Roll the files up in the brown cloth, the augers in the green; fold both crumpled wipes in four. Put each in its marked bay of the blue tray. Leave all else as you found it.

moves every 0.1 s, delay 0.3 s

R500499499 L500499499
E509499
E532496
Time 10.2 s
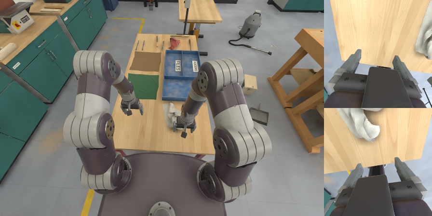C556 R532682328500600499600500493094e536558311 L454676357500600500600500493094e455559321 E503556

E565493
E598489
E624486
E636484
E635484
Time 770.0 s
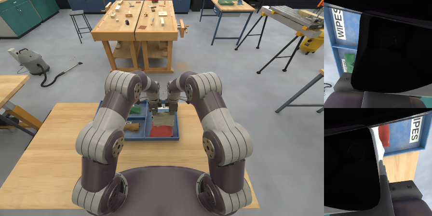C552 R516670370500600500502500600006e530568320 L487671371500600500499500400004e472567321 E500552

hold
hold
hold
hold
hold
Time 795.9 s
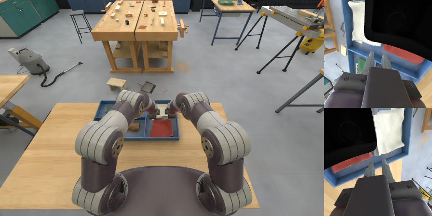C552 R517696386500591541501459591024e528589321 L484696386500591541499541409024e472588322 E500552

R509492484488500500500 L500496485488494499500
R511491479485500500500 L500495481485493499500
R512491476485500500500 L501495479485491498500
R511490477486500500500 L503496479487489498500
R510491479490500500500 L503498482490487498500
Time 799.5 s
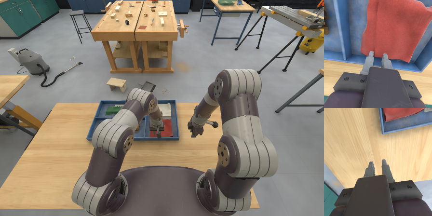C552 R547679337500600500501500600024e547558311 L490713356500600500600500499027e480592329 E500552

L500508499500500497500
L500506498500500498500
L500504498500500498500
L500502499
hold
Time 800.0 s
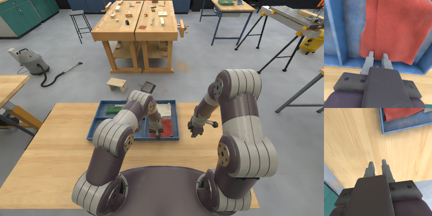C552 R547679337500600500501500600024e547558311 L490717356504600500600496499027e478596330 E500552

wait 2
L499500499
L499501499
hold
L500500499
hold
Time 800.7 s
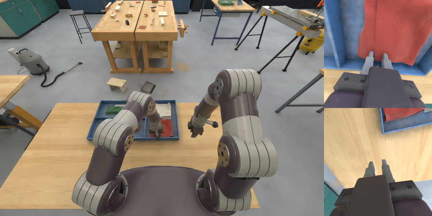C552 R547679337500600500501500600024e547558311 L491719356506600500600494499027e478597330 E500552

hold
L499500499
L499501499
hold
L500500499500500500497
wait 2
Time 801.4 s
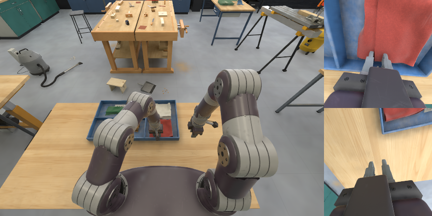C552 R547679337500600500501500600024e547558311 L490719356506600500600494499027e478598330 E500552

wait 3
L499501499500500500503
hold
hold
L500501499500500500497
hold
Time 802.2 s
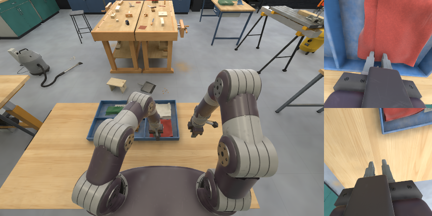C552 R547679337500600500501500600024e547558311 L490720356506600500600494499025e478598330 E500552

hold
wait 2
L500500499
L500499499
L500499499500500499503
hold
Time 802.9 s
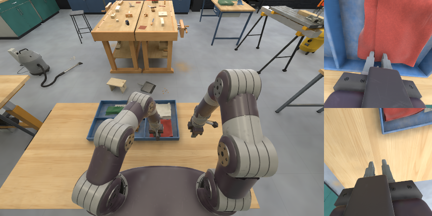C552 R547679338500600500501500600024e546558311 L490720356505600500600495499024e478598330 E500552

L499500499
L499500499500500500497
hold
hold
hold
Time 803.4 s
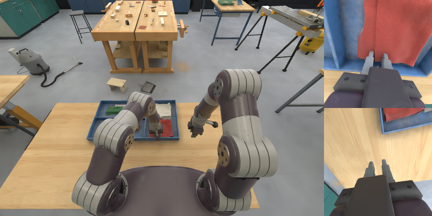C552 R547679337500600500501500600024e546558311 L490719356506600500600494499027e478598330 E500552

L500500499500500500497
hold
L500500499500500500497
hold
L500499499501500500497
hold
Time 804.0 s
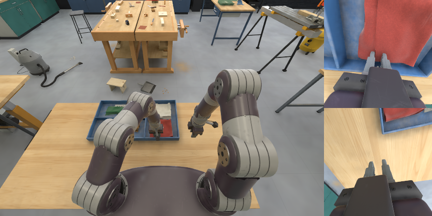C552 R547679337500600500501500600024e547558311 L490720356506600500600494499021e478598330 E500552

L500500499500500499497
hold
L499499500500500500500
hold
L500500499
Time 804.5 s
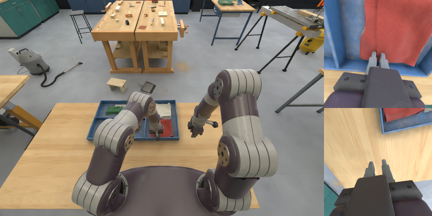C552 R547679337500600500501500600024e546558311 L490720356506600500600494499013e478598330 E500552

hold
hold
L499500499500500500514
hold
hold
L500500499
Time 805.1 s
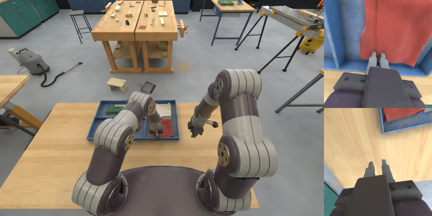C552 R547679337500600500501500600024e547558311 L490720356506600500600494499013e478598330 E500552

hold
hold
L500500499500500501500
L500500499500500503500
L500501499500500503500
L500501500500500503500
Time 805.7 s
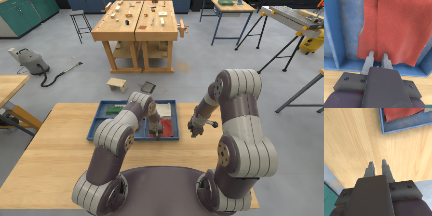C552 R547679337500600500501500600024e547558311 L490720356506600500600494499027e478598330 E500552

hold
L500500499
hold
hold
L500500499500500500497
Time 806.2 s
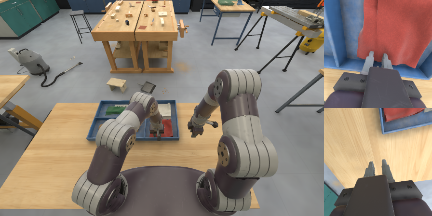C552 R547679338500600500501500600024e547558311 L491720356501600500600499499027e480598330 E500552

hold
L500500499500500500497
hold
L499500500500500500497
hold
L499500499501500500497
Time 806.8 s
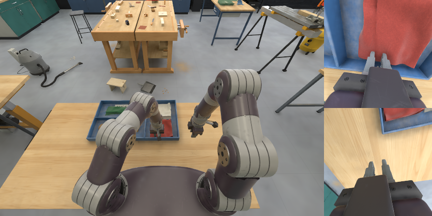C552 R547679337500600500501500600024e546558311 L491720356501600500600499499021e480598330 E500552

hold
L499500499500500500497
hold
hold
hold
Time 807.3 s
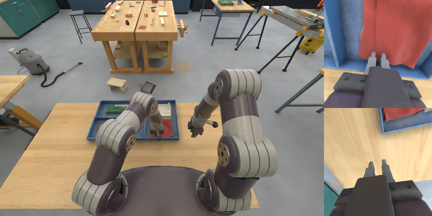C552 R547679337500600500501500600024e546558311 L491720356501600501600499499013e480598330 E500552

hold
hold
L499500499500500500497
hold
hold
L500500500500500500497
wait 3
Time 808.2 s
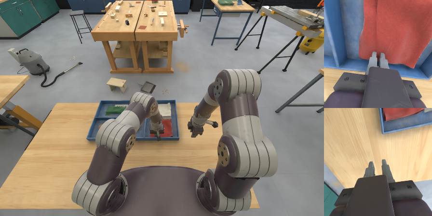C552 R547679337500600500501500600024e546558311 L491720356501600500600499499011e480598330 E500552

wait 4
L499497499
L498493499
L498491499500500500495
L498491499
hold
hold
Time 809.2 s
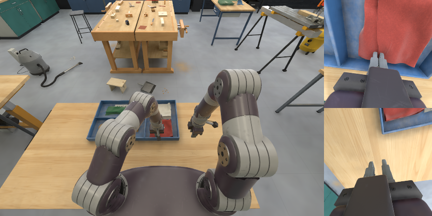C552 R547679337500600500501500600024e546558311 L490718356501600500600499499006e480597330 E500552

hold
hold
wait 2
L498498499
L496498500
L494498500
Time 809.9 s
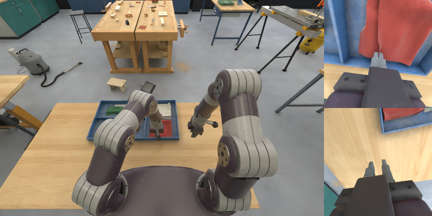C552 R547679337500600500501500600024e546558311 L490716356500600500600500499002e480595329 E500552

L493498499
L492498499
L492498499
L493498499
L495498500
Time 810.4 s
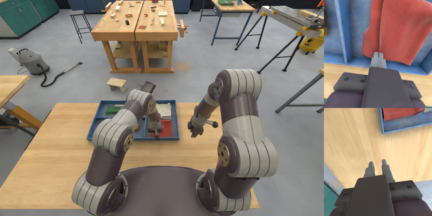C552 R547679337500600500501500600024e547558311 L487716356501600500600499499002e478594330 E500552

hold
hold
hold
L498500499
L496500499
L494499499
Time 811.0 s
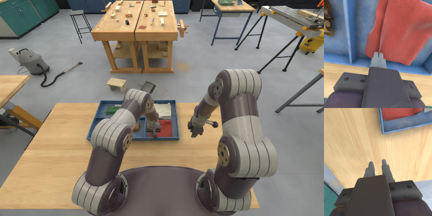C552 R547679337500600500501500600024e547558311 L485715356500600500600500499002e476594330 E500552

L493499500
L493500500
L493502500
L494503499
L495504499
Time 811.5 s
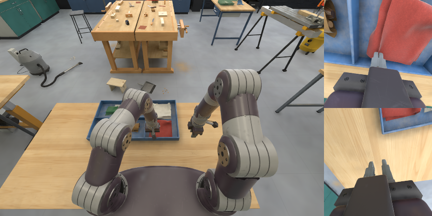C552 R547679337500600500501500600024e547558311 L483715356501600500600499499002e475593330 E500552

L496504499
L497503499
L498501499
hold
hold
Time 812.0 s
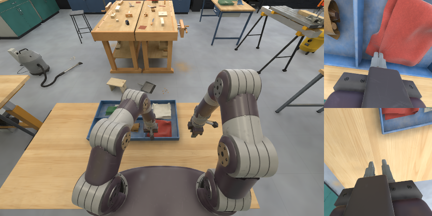C552 R547679337500600500501500600024e547558311 L480717356501600500600499499002e473595331 E500552

L499501499500500500514
hold
L500500499
hold
hold
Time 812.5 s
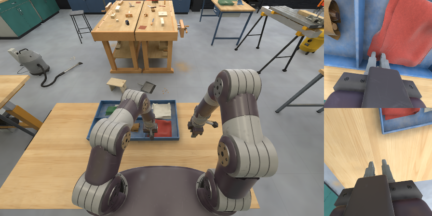C552 R547679337500600500501500600024e547558311 L480718356501600500600499499016e473595332 E500552

hold
L498495499
L496491499
L497487499500501500500
L499483499500502500500
L500481499500502500500
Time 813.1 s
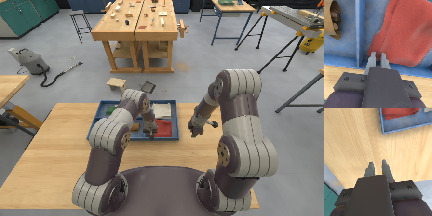C552 R547679337500600500501500600024e547558311 L479717356501600500600499499016e473595331 E500552

L500480499500503501500
L499481497500506501500
L499481496500510500500
L498482495500512500500
L497482495500512500500
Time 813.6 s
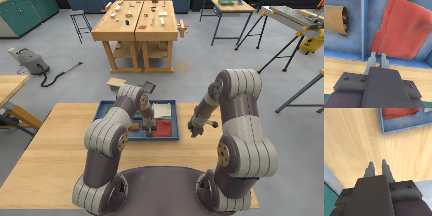C552 R547679337500600500501500600024e547558311 L479707356500600500600500494016e472587329 E500552

L498481495500512500500
L498482495500511500500
L498486495499509500500
L498489497499506500500
L499494498500503500500
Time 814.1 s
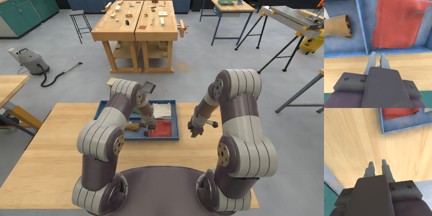C552 R547679337500600500501500600024e547558311 L478698354500600501596500473016e471578325 E500552

hold
hold
hold
R496501504500500500484 L497497497500503500540
R491504511 L494494495500507500540
R486507517 L490492493500511500540
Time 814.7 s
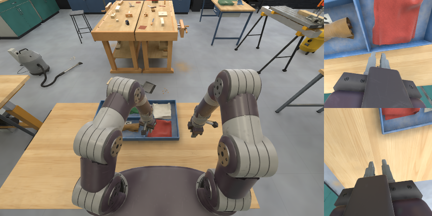C552 R547679337500600500501500600024e547558311 L477694353500600500594500465016e470574323 E500552

R483509521 L487490491500513500540
R482510524 L486489490500514500500
R481510524 L486488490500514500500
R481510524 L486489491500514500500
R482510524 L487490491500514501500
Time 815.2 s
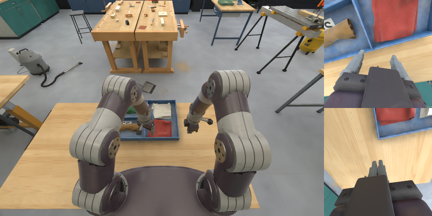C552 R542682345500600500501500600006e543562316 L474691350500600500588500452093e467570321 E500552

R482512524 L487492491500514501500
R483513523 L487493491500514500500
R483513523 L487494492499514500500
R483513523 L487494492499514500500
R483513524 L487493492500515500500
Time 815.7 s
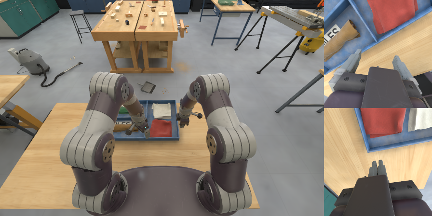C552 R532689358500600499501501600006e537572324 L466686346500600501572501430094e462564318 E500552

R483513523 L487493492500514501500
R484514521 L488494492500514501500
R485515520 L488494492500515500500
R487516517 L487494492500515500500
R489517514 L486494493500516500500
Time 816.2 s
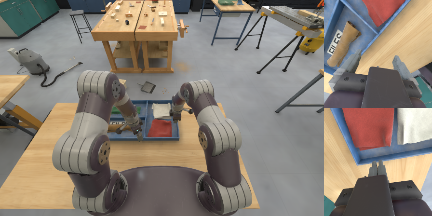C552 R524696370501600499501501600006e532584330 L460683342500600500552500415094e457561314 E500552

R490519512 L487494493500516500500
R491520510 L488495493500516501500
R495517506 L491497494500513501500
R499514501 L495498496500509500500
R500507500 L498499498500504500500
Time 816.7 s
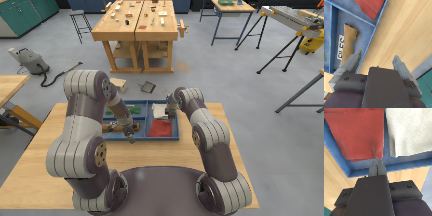C552 R517705380501600499501501600006e528598335 L453680339501600500525500403094e453558311 E500552

hold
hold
hold
R501500499
hold
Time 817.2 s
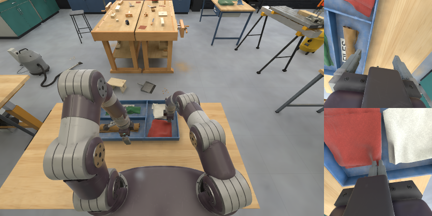C552 R515712383500600500501500600006e527605336 L449679337500600500508500400094e451557310 E500552

R501500499
R500502499
R500504499
R500506499
R501506499
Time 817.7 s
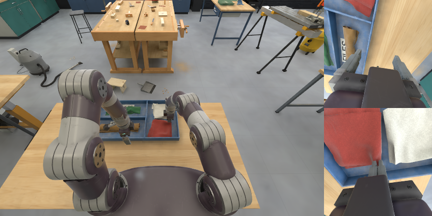C552 R515713383500600500501500600006e527605336 L449679337500600500508500400094e451557310 E500552

R501506499
R500506499
R500506499
R500505499
R501504499500500500497
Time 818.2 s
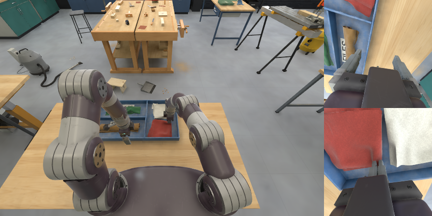C552 R515716383500600500501500600006e527609336 L449679337500600500508500400094e451557310 E500552

hold
R501499499500500500508
R500499499
hold
hold
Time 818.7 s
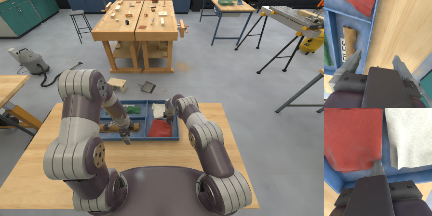C552 R515719383500600500501500600000e527611336 L449679337500600500508500400094e451557310 E500552

hold
R501494499
R501488499
R500481499
R500477500
R502475497
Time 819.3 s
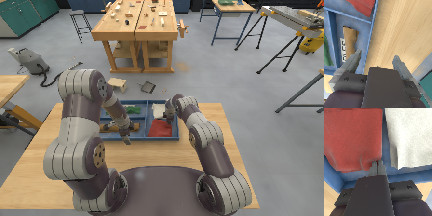C552 R515718383500600500501500600006e527610336 L449679337500600500508500400094e451557310 E500552

R504475495
R505476494
R505477494500500500500
R504481495
R502486496
